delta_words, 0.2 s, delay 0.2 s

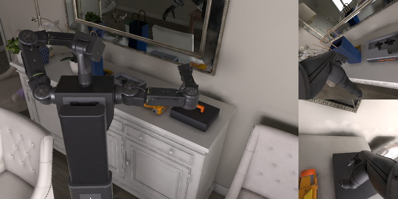R 268 982 1519, -36 93 12, 92 32 23, 29, tips 13 11 104, 13 68 105, 5 37 62, -8 34 55, -18 33 50. L -352 819 1595, 0 100 0, 6 0 -100, 81, tips 13 10 103, 18 -89 104, 3 -90 105, -11 -90 102, -24 -88 86. Base. Camera 2078, 2 57 82, 100 -4 0

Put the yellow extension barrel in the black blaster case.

R left 1t500500500i500500500m499500500r499500500l500501500 L right 0 tipaway 0 B525475616
